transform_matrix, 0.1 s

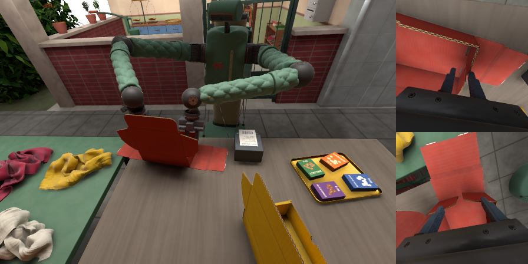R 900 -270 85, 1 0 -100, -100 -2 -1, 86. L 892 -39 69, 31 0 -95, -4 100 -1, 30. Base. Camera 1466 176 635, -74 -23 -63, -25 97 -6
right matrix: 0.024 -1.000 0.009 0.900 -1.000 -0.024 0.004 -0.270 -0.004 -0.009 -1.000 0.085; gripper: 0.086
left matrix: -0.950 -0.043 0.309 0.892 -0.044 0.999 0.004 -0.039 -0.309 -0.010 -0.951 0.069; gripper: 0.030
base: 0.000 0.000 0.000

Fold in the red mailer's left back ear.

right matrix: 0.024 -1.000 -0.002 0.900 -1.000 -0.024 0.002 -0.271 -0.002 0.002 -1.000 0.071; gripper: 0.087
left matrix: -0.951 -0.028 0.307 0.903 -0.028 1.000 0.005 -0.038 -0.307 -0.004 -0.952 0.036
